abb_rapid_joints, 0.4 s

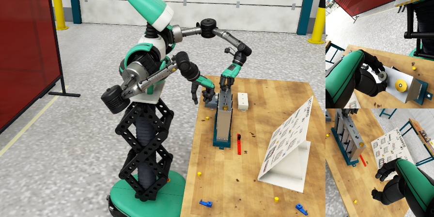R joints 129 109 -93 116 109 -91 -22, 313 -428 353, -2 -1 -100, 82 57 -2, 29, tips 16 25 124, 24 69 125, 7 69 125, -10 40 66, -21 39 59. L joints 102 26 -103 83 137 -75 -81, 422 -2 222, 0 0 -100, 64 77 0, 23, tips 13 -25 124, 23 -64 126, 6 -63 125, -10 -43 56, -22 -42 51. Torso joints 346. Base. Camera 374 -1695 1012, -15 86 -49, 98 18 0
T_ROB_R: MoveAbsJ [128.7,109.5,-92.9,116.1,108.9,-90.8,-22.0], vmax, fine, tool0;
T_ROB_R: g_MoveTo 29.3;
T_ROB_R: Set_thumb [15.7,24.5,123.9];
T_ROB_R: Set_index [23.5,68.8,125.1];
T_ROB_R: Set_middle [6.6,68.9,125.3];
T_ROB_R: Set_ring [-10.1,40.5,66.0];
T_ROB_R: Set_little [-21.4,39.3,59.4];
T_ROB_L: MoveAbsJ [102.2,25.8,-102.6,83.3,136.8,-74.7,-81.0], vmax, fine, tool0;
T_ROB_L: g_MoveTo 23.3;
T_ROB_L: Set_thumb [12.9,-24.8,123.8];
T_ROB_L: Set_index [23.2,-63.6,126.0];
T_ROB_L: Set_middle [6.0,-62.6,125.0];
T_ROB_L: Set_ring [-10.1,-43.1,55.7];
T_ROB_L: Set_little [-22.1,-42.0,50.5];
Set_torso [345.8];
Set_base [0.0,0.0,0.0];

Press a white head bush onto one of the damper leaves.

T_ROB_R: g_MoveTo 29.4;
T_ROB_R: Set_thumb [15.6,24.5,123.9];
T_ROB_R: Set_index [23.1,68.6,124.9];
T_ROB_R: Set_middle [6.6,69.0,125.3];
T_ROB_R: Set_ring [-10.2,40.4,65.2];
T_ROB_R: Set_little [-21.2,39.4,59.4];
T_ROB_L: MoveAbsJ [102.2,26.0,-102.6,83.6,136.8,-74.6,-80.8], vmax, fine, tool0;
T_ROB_L: g_MoveTo 29.8;
T_ROB_L: Set_thumb [13.9,-24.0,123.8];
T_ROB_L: Set_index [23.4,-70.2,125.6];
T_ROB_L: Set_middle [6.0,-68.8,124.6];
T_ROB_L: Set_ring [-10.1,-42.1,57.7];
T_ROB_L: Set_little [-21.4,-41.2,51.2];
